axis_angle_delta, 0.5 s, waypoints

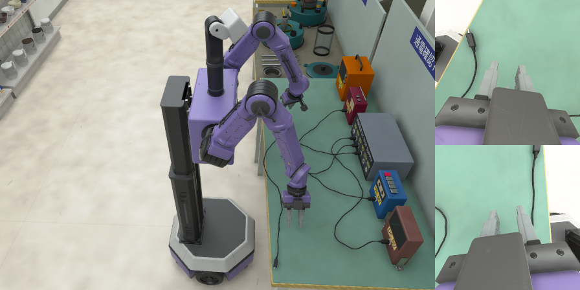R 366 -371 72, 3 -45 -89, -100 -6 -1, 32. L 372 302 74, -15 36 -92, 91 41 1, 32. Base. Camera 165 -1091 1204, -7 70 -71, 100 8 -2

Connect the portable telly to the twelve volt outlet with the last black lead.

right position: -6.4 -10.8 -1.2; rotation: -0.02 0.04 -1.00 13.6
left position: -7.5 -1.0 -1.5; rotation: -0.02 0.01 1.00 20.7
base: 0.0 0.0 0.0
